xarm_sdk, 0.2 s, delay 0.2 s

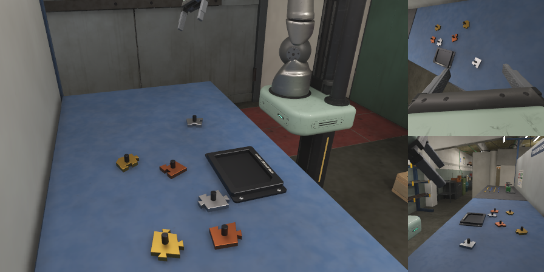R 412 -126 323, 41 54 -74, 38 -83 -40, 110. Base. Camera 749 1060 517, -28 -84 -47, -95 31 0
arm.set_servo_cartesian([412.0, -125.5, 322.9, -151.7, -33.0, 8.1])
arm.set_gripper_position(850)
base.move(0.0, 0.0, 0.0)

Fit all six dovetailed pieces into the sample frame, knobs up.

arm.set_servo_cartesian([412.1, -122.9, 323.3, -151.9, -33.0, 8.3])
base.move(1.1, 83.1, 0.0)
